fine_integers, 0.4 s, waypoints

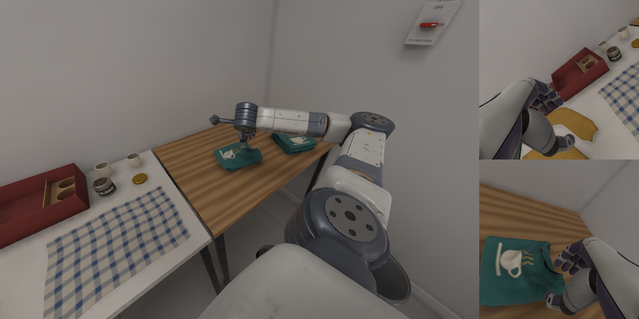R 442 -528 147, 9 -14 -99, 53 -83 17, 43, tips 15 17 124, 21 76 126, 3 76 125, -13 77 122, -27 78 110. L 488 260 262, 25 -7 -97, -94 24 -26, 51, tips 15 -14 124, 21 -80 126, 4 -80 125, -13 -80 122, -27 -83 110. Base. Head -52 40. Camera 102 -67 527, 47 -60 -64, -79 -62 0
44176,-52798,14690,28562,8366,748,4343,1516,1733,12399,2128,7567,12551,349,7586,12511,-1274,7651,12153,-2713,7834,10960,48795,25968,26220,-18169,23441,-3120,5142,1529,-1375,12431,2116,-7998,12564,372,-8036,12529,-1250,-8044,12153,-2744,-8291,10952,0,0,0,-9072,6966

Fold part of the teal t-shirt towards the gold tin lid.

49270,-50607,11316,29782,1522,181,4362,1527,1769,12400,2124,7528,12548,352,7531,12507,-1271,7650,12154,-2707,7814,10957,48820,25963,26217,-18170,23440,-3119,5168,1544,-1351,12430,2113,-7971,12566,408,-7998,12527,-1246,-8015,12155,-2761,-8216,10953,0,0,2,-9052,6967
